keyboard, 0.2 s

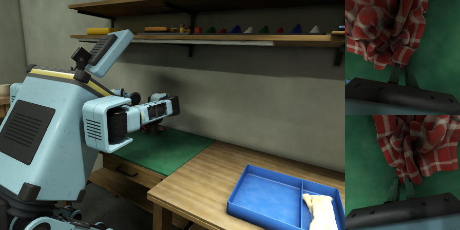R -89 500 1360, 4 100 5, 57 -6 82, 15. L -223 500 1438, 2 100 6, -44 6 -90, 15. Base. Camera 513, 1 27 96, 100 -5 0

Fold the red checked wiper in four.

R> d2 w2 x6 L> d1 f1 w3 x6
